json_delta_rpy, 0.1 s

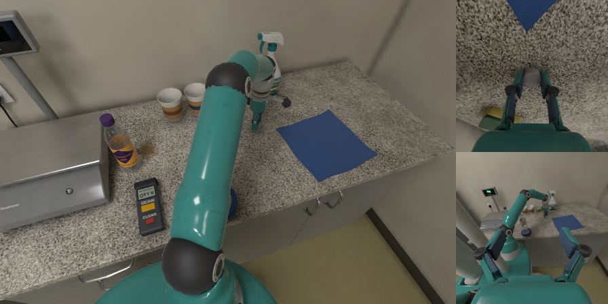R 312 -111 456, -6 99 -12, 99 5 -12, 96. L 391 651 20, 0 1 -100, -60 -80 0, 32. Camera 84 72 659, 20 59 -78, 95 -32 0

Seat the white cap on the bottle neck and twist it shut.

{"left": {"position": {"x": 0.0, "y": 0.1, "z": 4.2}, "rotation": {"roll": -0.1, "pitch": -0.2, "yaw": 0.5}, "grip": 0.21}}
